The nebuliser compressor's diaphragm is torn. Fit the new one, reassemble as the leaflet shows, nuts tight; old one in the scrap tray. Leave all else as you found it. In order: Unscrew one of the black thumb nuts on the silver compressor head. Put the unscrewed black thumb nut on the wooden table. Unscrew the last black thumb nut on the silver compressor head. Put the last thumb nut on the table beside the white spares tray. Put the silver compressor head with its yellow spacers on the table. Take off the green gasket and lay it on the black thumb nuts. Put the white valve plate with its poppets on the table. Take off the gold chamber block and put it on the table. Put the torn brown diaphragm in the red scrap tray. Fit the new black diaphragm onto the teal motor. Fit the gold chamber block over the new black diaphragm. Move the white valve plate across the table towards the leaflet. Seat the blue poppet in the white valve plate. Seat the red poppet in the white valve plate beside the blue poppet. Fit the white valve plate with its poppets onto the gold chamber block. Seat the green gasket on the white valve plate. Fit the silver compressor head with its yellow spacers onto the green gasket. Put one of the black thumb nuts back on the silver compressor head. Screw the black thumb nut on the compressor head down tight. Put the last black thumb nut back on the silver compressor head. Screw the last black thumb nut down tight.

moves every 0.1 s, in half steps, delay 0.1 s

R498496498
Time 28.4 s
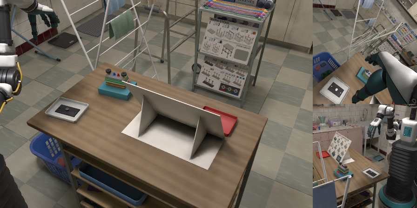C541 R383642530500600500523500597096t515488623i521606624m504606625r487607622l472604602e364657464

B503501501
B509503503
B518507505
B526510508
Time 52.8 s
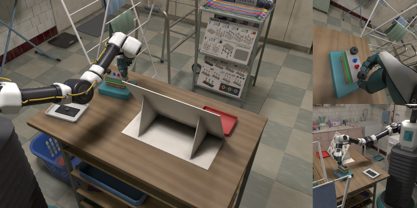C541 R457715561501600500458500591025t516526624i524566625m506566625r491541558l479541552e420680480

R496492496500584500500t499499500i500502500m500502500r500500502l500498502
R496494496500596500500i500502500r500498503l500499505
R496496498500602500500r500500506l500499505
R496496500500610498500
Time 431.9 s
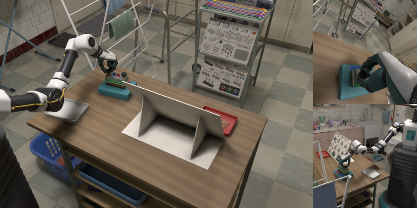C541 R437715568499600500583501555019t514530624i524564625m506563625r490540558l479540553e387692484

R498494498498536496500t501500500i500501500m500500499r500499502l500499501
R500494498500506498500t501498500i499503500m500502500
R500494496500496500500t501496500i499505500m500504500
R498492496500464500500t501495499i500505500m500506500r500500502l500500502
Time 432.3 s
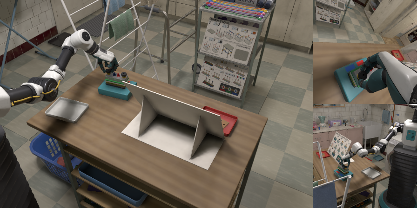C541 R437715568500600500597500523023t514527624i524565625m506565625r491540559l478540553e383685489

R498492498500424500500m500504500l501499503
R498494496500394500500t500498500r500500502l501498503
R498494498500380500500r500500502l501499503
R498494498500378500500r500500502l500500502
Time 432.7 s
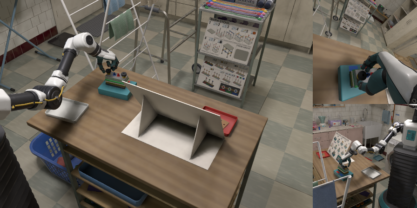C541 R437715568500600500578500563032t515523624i524570625m506570625r491540561l479539556e388692483

R498496498500384502500r500500502
R496496498502392502500r500500502l500500501
R496496498502404502500r500500502l500500501
R498498498502416502500
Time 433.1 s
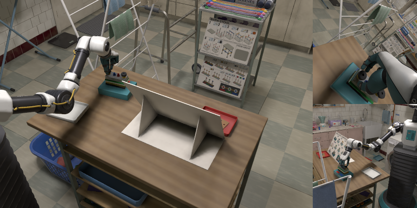C541 R437715568501600499507501600032t515523624i524570625m506570625r491540564l479538558e401690477

R498498498500428502500t500505500i500496500m500496500r499501502l500501501
R498496498500458502500
R496494496500488502500t500505500i500496500m500496500
Rt501501500i500501500m501500500
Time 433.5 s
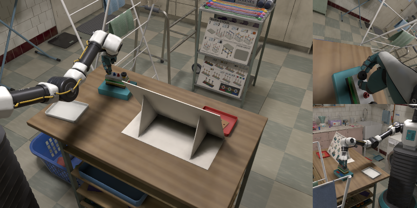C541 R437715569500600499460501592026t515526624i524567625m506567625r490540566l479539559e405678482

Rt501508498i499498499m500498499r500500498l500500499
Rt502516495i499494498m500494497r500500497l501500497
Rt502524492i499488497m499489496
Rt502522493r500500497l501501497
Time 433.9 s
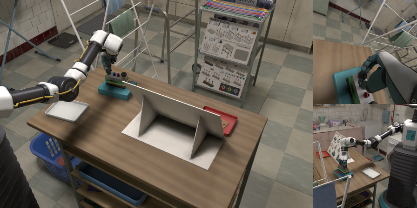C541 R437715568500600499461501592021t515529624i523565624m506566624r490540565l479539558e405679482

R496496498500520498500r500500497
R498496498500556498500l500500498
R498496498500584500500r500500497l500500498
R498496498502600500500l500500498
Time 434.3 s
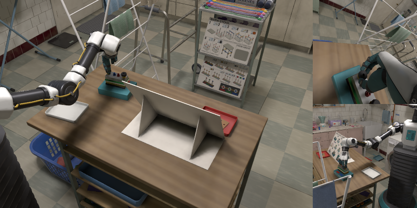C541 R437715568500600499477501597019t515530624i524564625m506564624r490540561l479540555e404684479

R498498500500608498500
R498498500500612498500r500501497l500501498
R498498500500618498500
R498498498500620498500
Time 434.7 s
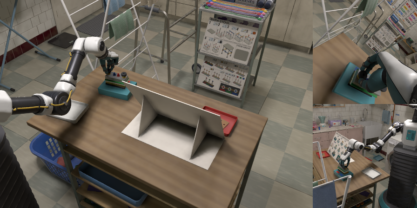C541 R437715568499600500547501588019t514530624i524564625m506564624r490541558l478540553e395694479

R500498498498616498500
R500496498498594496500t502512496i499495498m500495498
R500494498498552496500t501502500i500499500m500499500
Rt500498500i500502500m500502500
